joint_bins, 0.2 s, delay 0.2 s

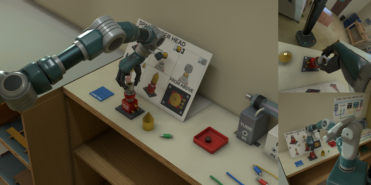R joints -65 141 8 53 -6 91 31, 514 -405 136, 2 1 -100, -57 82 0, 30, tips 15 23 125, 24 69 126, 6 68 126, -10 40 66, -22 39 59. Torso joints 728. Base. Camera -966 -790 1222, 78 18 -59, 24 -97 1

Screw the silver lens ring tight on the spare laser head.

155 111 114 162 144 77 186 33 130 146 119 127 119 125 127 119 123 128 128 127 128 128 126 128 128 128 128
